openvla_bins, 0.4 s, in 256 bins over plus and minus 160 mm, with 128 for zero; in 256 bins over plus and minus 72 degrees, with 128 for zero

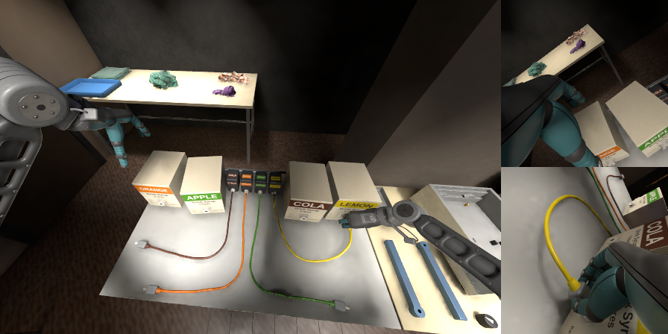R 422 238 728, 9 33 94, -99 10 6, 19, tips 19 33 123, 23 69 125, 6 67 125, -10 44 56. L -310 -55 459, 0 66 75, -2 75 -66, 96, tips 15 12 123, 23 -106 124, 6 -106 125, -10 -40 66. Base. Camera 764, 0 -66 -75

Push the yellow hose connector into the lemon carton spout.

127 131 126 128 128 128 13 128 128 128 128 128 128 128 128 128 128 128 128 128 128 128 128 128 128 255 128 128 128 128 128 128 128 128 128 128 128 128 128 128 128
